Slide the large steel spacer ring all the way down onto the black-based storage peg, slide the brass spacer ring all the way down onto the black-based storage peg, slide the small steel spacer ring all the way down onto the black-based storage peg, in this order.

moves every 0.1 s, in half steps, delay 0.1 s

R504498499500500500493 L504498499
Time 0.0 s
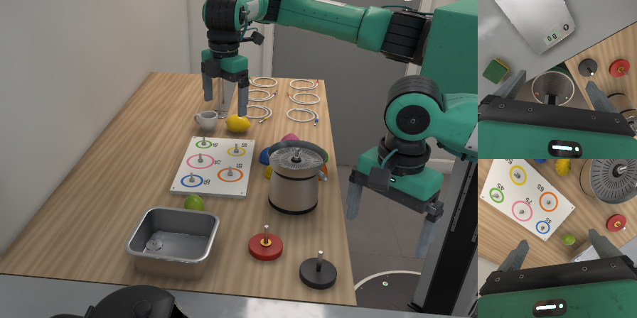C531 R493611494500600501568500427110e522568581 L559616384501600500431500573110e647575358

R498502492500506500500 L509498494
R490508480500514500477 L519498484
R476518460500522500500 L533500469
R466530439500526500481 L544500455
R457538425500528502500 L552498445
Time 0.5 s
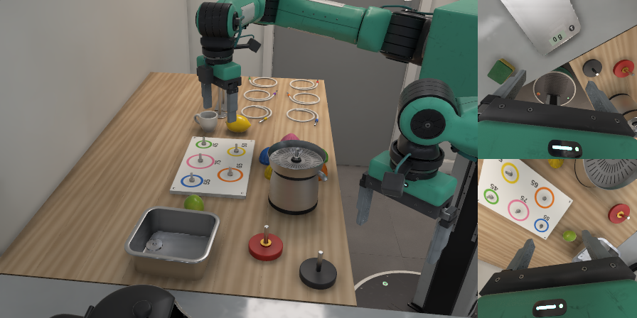C531 R487615486501600501557500418068e518568573 L564616378501600500431500573110e653575355

R451544416500530502481 L556498442
R449546414498532500500e475500403 L558498442
R447544417498534502500 L558498442
R445544415498536502500 L558496444
R448544412498534502500 L553498447
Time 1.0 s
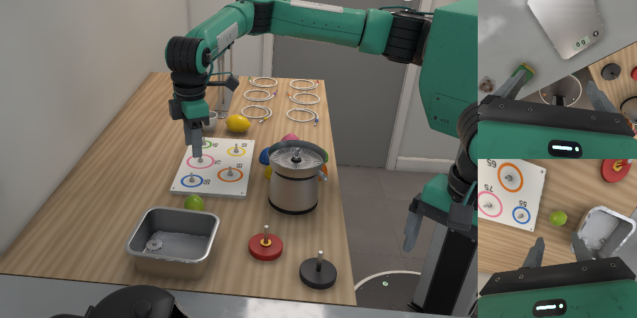C531 R473628464501600501530500405049e512569548 L579616362500600500432500573110e670576349

R449546414498534502500 L544498457
R449548418498534502500 L533498469
R453552426500534500500 L521498482
R459554435498534502500 L512498489
R468550449498532502500
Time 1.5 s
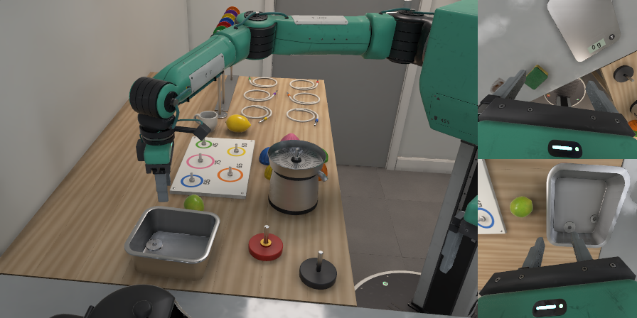C531 R459642442501600501498501400049e513577518 L586616354501600500431500573110e678577347

R479540465498528502500
R488528480498526502500
R495514493498524502500
R498504498500516502500
hold
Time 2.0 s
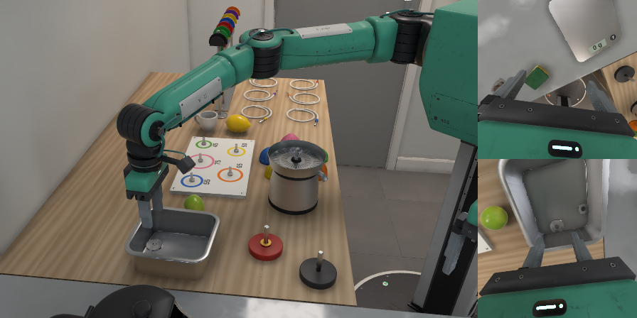C531 R455649437500600500476500403049e515581508 L586615354501600500431500573110e678577347

R504498501500502500500
hold
L502498502
hold
hold
R505496503 L505498503
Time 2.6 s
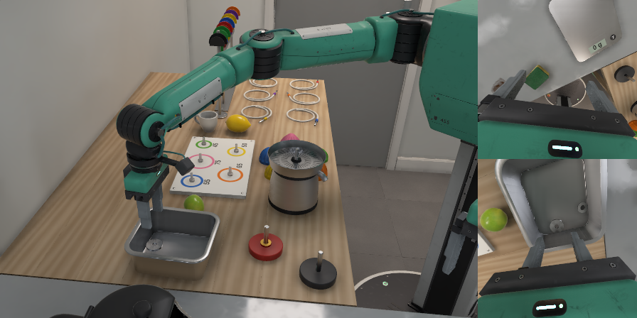C531 R455649437500600500475500403049e515581508 L586616354501600500431500573110e678577347

R505494505 L505496503
hold
hold
hold
R502512502
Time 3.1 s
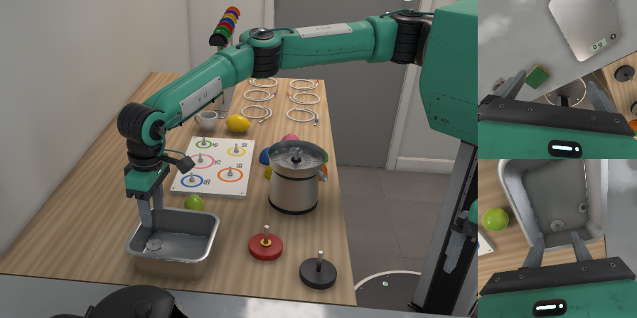C531 R455648437500600500475500403049e515581509 L587615354501600500431500573110e678577347

R503526504
R501534504
R501538504
R503538504
R503536504
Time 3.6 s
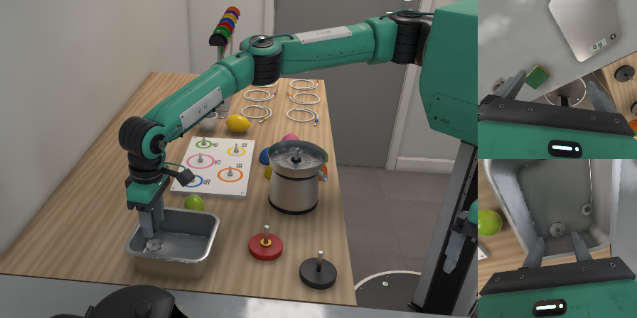C531 R455658438500600500476500403049e516586507 L587615354501600500431500573110e678577347

R503534504
R502532502
R502526502
R504518501
R504512501
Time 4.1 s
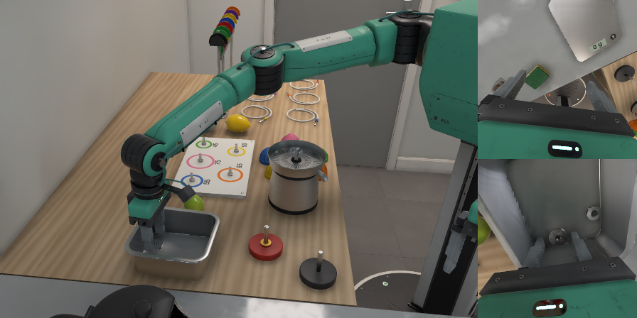C531 R455666438500600500476500403049e517591505 L587615354501600500431500573110e678577347

R505510503
R503508504
R503504504
R504502501
R502498502500500500477
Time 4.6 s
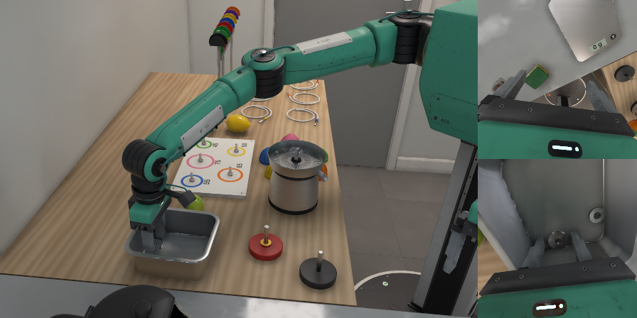C531 R455669438500600500476500403049e517592505 L587615354501600500431500573110e678577347

hold
hold
R505498503
hold
hold
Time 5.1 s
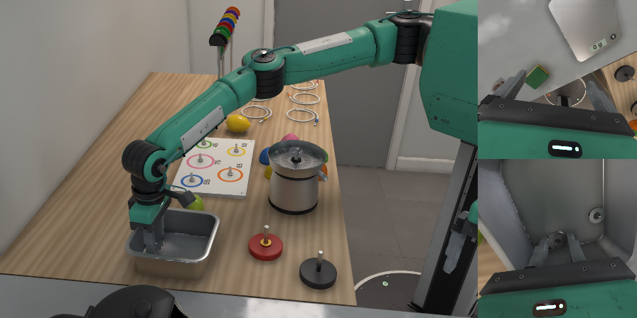C531 R455669438500600500476500403035e517592504 L587615354501600500431500573110e678577347

hold
R504482501
R506464501
R506440501
R510424500
R518416498500502500500
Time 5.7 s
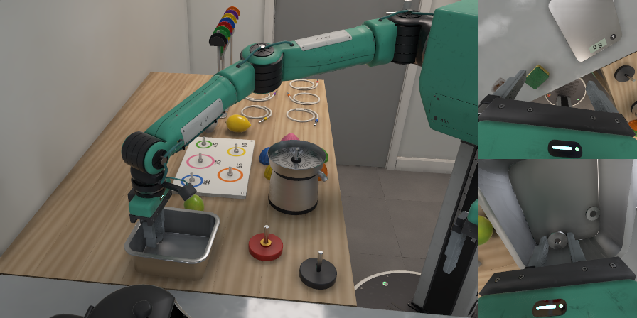C531 R456660437500600500476500403035e515586508 L587615354501600500431500573110e678577347

R529420494500504500500e494452513
R557444489500508500500
R584470483500512500500
R600490480500514498500
R606496479500514498500
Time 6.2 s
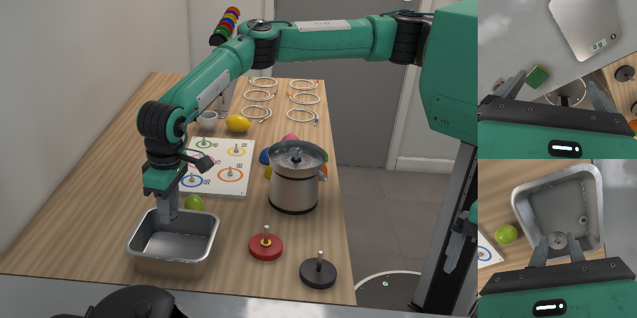C531 R470645434499600500469500405035e513576517 L587615354501600500431500573110e678577347

R606500481500514498500
R608502479500516498500
R608502479500518498500
R608500477500518498500
R604500480500518500500
